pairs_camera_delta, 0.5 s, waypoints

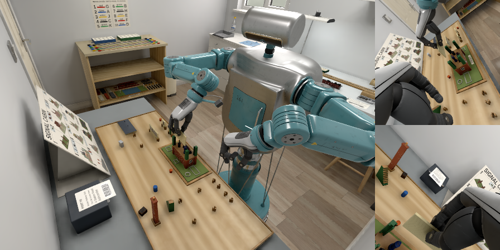R -30 27 807, -11 79 60, -83 26 -49, 0, tips 15 39 124, 20 53 125, 4 54 125. L 135 112 615, -4 81 59, 80 38 -46, 12, tips 15 -27 125, 15 -66 126, 7 -43 74. Base. Camera 680, 4 -81 -59

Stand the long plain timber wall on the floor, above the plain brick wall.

R: position x=+5 y=+8 z=+2 rotation rx=-1.2 ry=+0.4 rz=-0.7 thumb thumb_x=+1 thumb_y=+12 thumb_z=-4 index index_x=+0 index_y=-8 index_z=-4 middle middle_x=+0 middle_y=-3 middle_z=-2 | L: position x=+0 y=+0 z=+0 rotation rx=-0.1 ry=-0.1 rz=+0.0 grip=-1 thumb thumb_x=+0 thumb_y=+0 thumb_z=+0 index index_x=+0 index_y=+0 index_z=+0 middle middle_x=+0 middle_y=+0 middle_z=-1
